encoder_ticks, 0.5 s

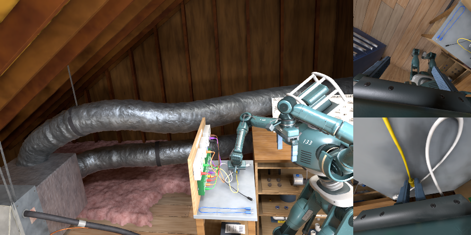R joints 93 58 -122 114 68 -96 -14, 353 -381 16, -14 -55 -82, 97 -25 1, 13. L joints 160 47 -119 98 -42 110 -132, 331 250 448, 0 0 -100, 0 -100 0, 110. Torso joints 377. Base. Camera 886 1316 1038, -10 -94 -32, -98 14 -11
3102,2706,658,3349,2827,957,1884,13,3868,2587,699,3165,1566,3304,543,110,377,0,0,2048

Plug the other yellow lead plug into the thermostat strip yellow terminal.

3110,2700,666,3367,2835,944,1890,0,3869,2588,699,3165,1566,3304,542,110,377,0,0,2048
